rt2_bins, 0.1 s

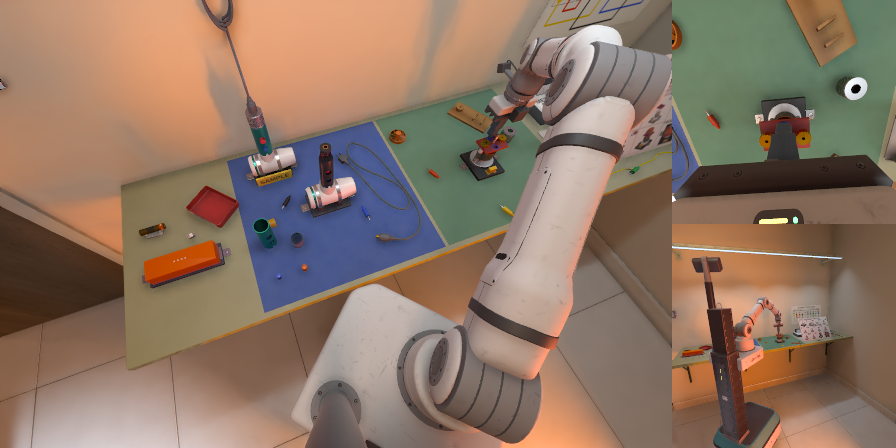R 747 61 115, 0 1 -100, 74 -67 0, 0. Base. Head 28 63. Camera -20 179 739, 40 21 -89, 47 -88 0

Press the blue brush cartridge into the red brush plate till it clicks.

0 128 128 126 128 128 128 254 128 128 128 128 128
